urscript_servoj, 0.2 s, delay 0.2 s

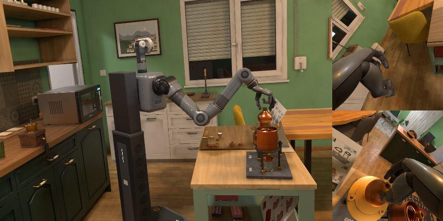R joints 11 40 52 102 13 -102 12, 350 -712 1097, 2 0 -100, 54 -84 2, 38, tips 17 20 123, 26 74 125, 6 73 124, -13 40 66. L joints 10 37 10 126 39 -97 13, 521 351 1056, 0 0 -100, -100 9 0, 17, tips 17 -23 108, 26 -69 109, 6 -44 75, -13 -40 67. Torso joints 699. Base. Camera -1165 -1654 1464, 63 75 -20, 75 -65 -8
servoj([0.1850, 0.6973, 0.9026, 1.7816, 0.2252, -1.7737, 0.2157]) # right
rq_move(155) # right
set_thumb([0.017, 0.020, 0.123]) # right
set_index([0.026, 0.074, 0.125]) # right
set_middle([0.006, 0.073, 0.124]) # right
set_ring([-0.013, 0.040, 0.066]) # right
servoj([0.1793, 0.6541, 0.1707, 2.1992, 0.6864, -1.6929, 0.2309]) # left
rq_move(210) # left
set_thumb([0.017, -0.023, 0.108]) # left
set_index([0.026, -0.069, 0.109]) # left
set_middle([0.006, -0.044, 0.075]) # left
set_ring([-0.013, -0.040, 0.067]) # left
set_torso([0.699])
set_base([0.000, 0.000, 0.0000])

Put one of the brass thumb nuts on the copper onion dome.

servoj([0.2218, 0.7181, 0.8456, 1.8076, 0.2757, -1.8131, 0.1648]) # right
set_middle([0.006, 0.074, 0.124]) # right
servoj([0.1807, 0.6544, 0.1695, 2.1977, 0.6861, -1.6928, 0.2312]) # left
set_ring([-0.013, -0.040, 0.066]) # left
